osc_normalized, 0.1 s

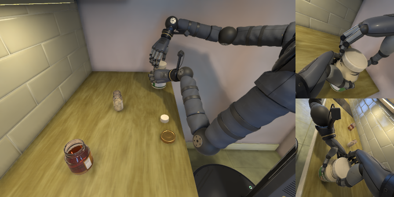R 623 56 150, 11 3 -99, -26 97 0, 70, tips 15 6 124, 21 92 125, 4 90 125, -12 85 122, -27 87 109. L 617 61 84, 61 -61 -50, -71 -70 -1, 82, tips 17 1 125, 21 -96 126, 4 -96 125, -13 -93 122, -28 -95 107. Camera 113 664 450, 58 -58 -57, -70 -71 1

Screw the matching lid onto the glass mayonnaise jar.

[0.004, -0.002, -0.004, -0.008, 0.042, 0.001, -0.16, 0.000, 0.000, 0.000, 0.000, 0.000, 0.000, 0.000, 0.000, 0.000, 0.000, 0.000, 0.000, 0.000, 0.000, 0.000, 0.000, 0.000, 0.000, 0.000, 0.000, 0.000, -0.39, 0.000, 0.000, 0.000, 0.000, 0.000, 0.000, 0.000, 0.000, 0.000, 0.000, 0.000, 0.000, 0.000, 0.000, 0.000]
